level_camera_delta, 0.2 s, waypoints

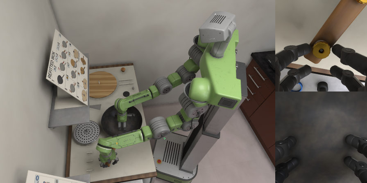R -83 1297 730, -1 100 0, -1 0 -100, 70, tips 18 -43 147, 18 43 147, -18 43 146, -18 -43 147. L -148 1224 416, 0 100 0, 94 0 35, 29, tips 18 23 147, 18 -23 147, -18 -23 146, -18 22 146. Base. Camera 1327, 2 78 63, 100 -2 0

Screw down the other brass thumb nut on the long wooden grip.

R504514503500500499506t500500500i500505502m500500500r500492501 L506501505500441500500t500500500m500501501r500500500 B500500500
